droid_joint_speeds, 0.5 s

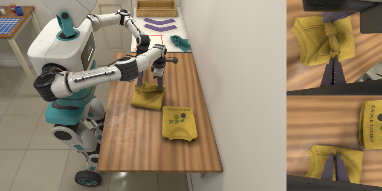R joints 99 -12 -114 61 -74 71 78, 495 96 78, 8 -1 -100, -16 -99 0, 8. L joints 68 54 -77 120 90 -73 53, 368 121 76, -6 -39 -92, -14 -91 39, 3. Torso joints 359. Base. Camera 458 -787 956, -5 68 -74, 100 7 0

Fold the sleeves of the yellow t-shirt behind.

[-0.15, -0.14, -0.06, -0.21, -0.05, -0.05, -0.03, 0.94, -0.10, 0.10, -0.10, -0.08, -0.01, 0.20, -0.21, 0.99, -0.001, 0.000, 0.000, 0.000]
